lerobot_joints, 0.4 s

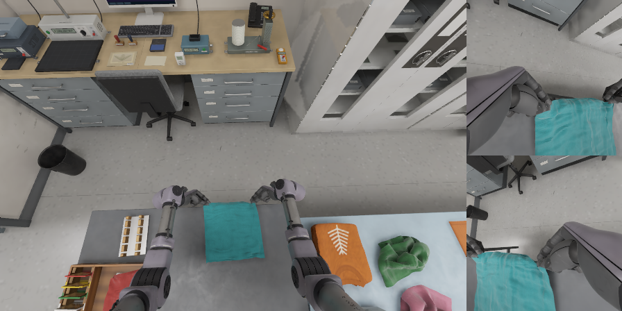R joints 7 -1 67 39 -74 23, 382 -107 818, -45 77 -45, 70 0 -71, 0, tips 15 40 125, 21 51 126, 5 49 125, -12 42 57, -28 40 52. L joints 5 2 69 43 -72 24, 378 121 817, -41 -80 -44, -71 -2 71, 0, tips 14 -42 125, 21 -49 125, 5 -49 127, -12 -41 57, -27 -39 53. Torso joints 641. Base. Camera 220 -2 1732, 41 -1 -91, -3 -100 0
{"right_j1.pos": 6.9, "right_j2.pos": -0.6, "right_j3.pos": 66.9, "right_j4.pos": 39.1, "right_j5.pos": -73.7, "right_j6.pos": 23.0, "right_grip.pos": 0, "right_thumb_x.pos": 15.1, "right_thumb_y.pos": 40.2, "right_thumb_z.pos": 125.2, "right_index_x.pos": 20.7, "right_index_y.pos": 50.9, "right_index_z.pos": 125.6, "right_middle_x.pos": 5.0, "right_middle_y.pos": 48.6, "right_middle_z.pos": 125.5, "right_ring_x.pos": -11.7, "right_ring_y.pos": 42.0, "right_ring_z.pos": 56.6, "right_little_x.pos": -27.6, "right_little_y.pos": 39.6, "right_little_z.pos": 51.6, "left_j1.pos": 4.9, "left_j2.pos": 1.6, "left_j3.pos": 68.8, "left_j4.pos": 42.8, "left_j5.pos": -72.3, "left_j6.pos": 24.2, "left_grip.pos": 0, "left_thumb_x.pos": 13.7, "left_thumb_y.pos": -41.6, "left_thumb_z.pos": 124.9, "left_index_x.pos": 20.5, "left_index_y.pos": -48.6, "left_index_z.pos": 124.9, "left_middle_x.pos": 5.0, "left_middle_y.pos": -49.3, "left_middle_z.pos": 126.5, "left_ring_x.pos": -11.6, "left_ring_y.pos": -41.0, "left_ring_z.pos": 57.4, "left_little_x.pos": -27.4, "left_little_y.pos": -38.7, "left_little_z.pos": 53.4, "t1.pos": 641.3, "forward.pos": 0.0, "left.pos": 0.0, "turn_left.pos": 0.0}

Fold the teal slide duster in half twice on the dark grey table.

{"right_j1.pos": 0.3, "right_j2.pos": -0.6, "right_j3.pos": 79.9, "right_j4.pos": 38.3, "right_j5.pos": -73.5, "right_j6.pos": 22.9, "right_grip.pos": 0, "right_thumb_x.pos": 18.0, "right_thumb_y.pos": 64.3, "right_thumb_z.pos": 115.1, "right_index_x.pos": 19.8, "right_index_y.pos": 37.6, "right_index_z.pos": 119.9, "right_middle_x.pos": 5.0, "right_middle_y.pos": 38.2, "right_middle_z.pos": 119.5, "right_ring_x.pos": -11.6, "right_ring_y.pos": 42.7, "right_ring_z.pos": 56.1, "right_little_x.pos": -27.5, "right_little_y.pos": 40.3, "right_little_z.pos": 51.1, "left_j1.pos": -1.8, "left_j2.pos": 0.9, "left_j3.pos": 81.7, "left_j4.pos": 40.3, "left_j5.pos": -71.4, "left_j6.pos": 24.6, "left_grip.pos": 1, "left_thumb_x.pos": 17.3, "left_thumb_y.pos": -64.9, "left_thumb_z.pos": 115.0, "left_index_x.pos": 19.6, "left_index_y.pos": -38.9, "left_index_z.pos": 120.7, "left_middle_x.pos": 5.0, "left_middle_y.pos": -37.0, "left_middle_z.pos": 119.5, "left_ring_x.pos": -11.5, "left_ring_y.pos": -42.0, "left_ring_z.pos": 56.1, "left_little_x.pos": -27.5, "left_little_y.pos": -40.3, "left_little_z.pos": 51.0, "t1.pos": 641.3, "forward.pos": 0.1, "left.pos": 0.2, "turn_left.pos": 0.0}
